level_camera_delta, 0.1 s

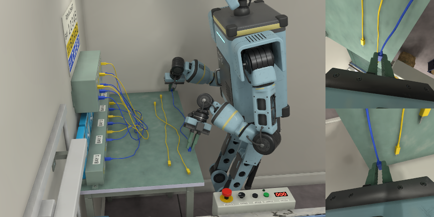R 36 927 2063, -16 87 46, -98 -9 -17, 12. L 104 922 1432, -34 82 -47, 92 40 3, 11. Base. Camera 982, -1 46 89, 100 2 0

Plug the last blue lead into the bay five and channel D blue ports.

R465486491504482496488 L466459517498517508489 B500500500
